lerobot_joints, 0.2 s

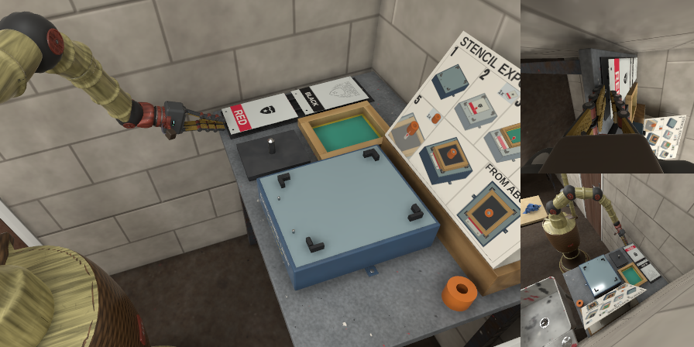R joints -66 54 29 68 -96 59 60, 543 574 22, 91 -5 -42, 42 -4 91, 13. Torso joints 244. Base. Camera 400 -399 800, 18 66 -73, 93 -35 -9
{"j1.pos": -66.1, "j2.pos": 54.5, "j3.pos": 29.4, "j4.pos": 68.2, "j5.pos": -96.0, "j6.pos": 58.8, "j7.pos": 60.3, "grip.pos": 10, "t1.pos": 244.3, "forward.pos": 0.0, "left.pos": 0.0, "turn_left.pos": 0.0}

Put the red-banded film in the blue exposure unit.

{"j1.pos": -66.0, "j2.pos": 54.2, "j3.pos": 29.4, "j4.pos": 68.4, "j5.pos": -96.0, "j6.pos": 58.7, "j7.pos": 60.1, "grip.pos": 10, "t1.pos": 244.3, "forward.pos": -0.1, "left.pos": -0.2, "turn_left.pos": 0.0}
